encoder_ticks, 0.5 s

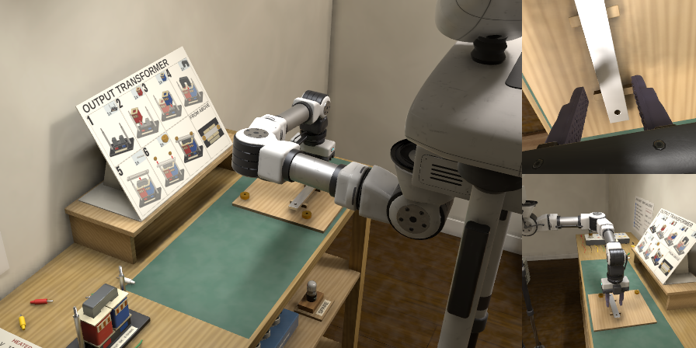R joints -3 91 97 96 90 83 -3, 624 -374 56, 1 0 -100, 100 0 1, 48. Torso joints 660. Base. Camera 16 1046 1016, 40 -75 -52, -88 -47 0
2013,3088,3153,3135,3068,2991,2018,48,660,0,0,2048

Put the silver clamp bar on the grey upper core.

2016,3070,3174,3129,3088,2972,2018,48,660,0,0,2048
